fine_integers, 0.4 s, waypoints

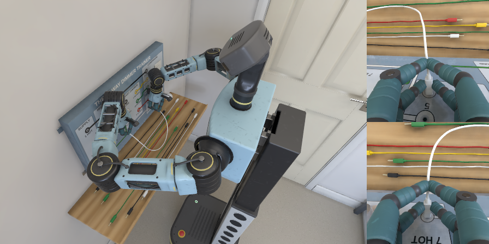R 488 -209 156, 6 -4 -100, -2 100 -4, 0, tips 19 -4 130, 19 5 130, -19 10 131, -19 -11 131. L 497 53 231, 6 -14 -99, 5 99 -14, 0, tips 19 3 131, 19 -6 132, -19 -9 131, -19 12 131. Base. Camera 2 545 1016, 26 -62 -74, -90 -43 5
48806,-20867,15643,-251,30763,-565,0,1889,-414,12956,1857,531,13045,-1857,974,13108,-1857,-1143,13113,49723,5260,23102,631,30703,-2123,0,1876,334,13066,1857,-585,13160,-1857,-878,13114,-1857,1245,13114,0,0,0

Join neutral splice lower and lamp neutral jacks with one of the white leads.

50384,-20846,15569,-253,30690,-553,32,1869,1978,11330,1857,-3117,10111,-1857,-2960,10121,-1857,2853,10173,50355,5269,23062,596,30614,-2137,0,1864,-2391,11193,1857,3433,9819,-1857,3009,10087,-1857,-2697,10244,4,0,-1
